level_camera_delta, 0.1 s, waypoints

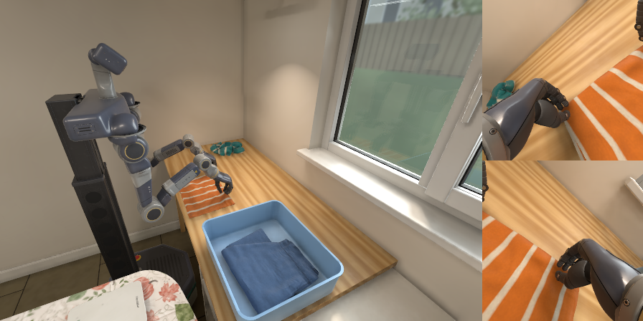R -98 698 987, -5 100 1, 88 3 48, 7, tips 15 36 124, 21 58 125, 4 58 125, -13 58 122, -28 60 109. L -193 698 1191, -2 100 -4, -94 -4 -35, 7, tips 15 -36 124, 21 -58 126, 4 -58 125, -12 -58 122, -28 -60 109. Base. Camera 1542, 0 46 89, 100 0 0

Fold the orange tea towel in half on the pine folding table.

R500504500500500500501t500500500i500500501m500500500r500500500l500500500 L500504500500500500501t500499500i500500500m500500500r500499500l500500500 B500500500
